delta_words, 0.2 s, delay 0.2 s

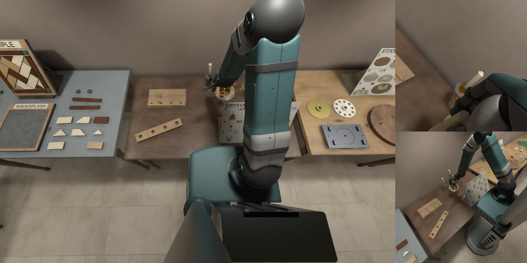R 87 726 548, 0 100 0, -14 0 99, 14, tips 15 32 124, 24 60 125, 6 60 125. Base. Head 0 69. Camera 988, 0 93 36, 100 0 0

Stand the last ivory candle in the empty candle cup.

R right 67 down 4 away 26 cw 7 close 14t500514496i499493498m500493497 B500500500 E500499
